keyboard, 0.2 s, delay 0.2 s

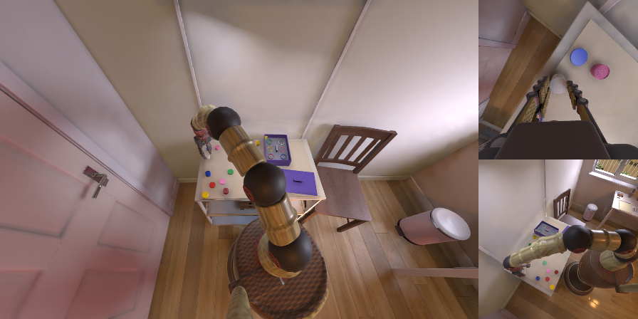R -223 891 658, -1 100 0, 78 1 63, 38. Base. Camera 950, 0 83 56, 100 0 0

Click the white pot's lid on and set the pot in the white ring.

> d1 f2 s1 q4 x38
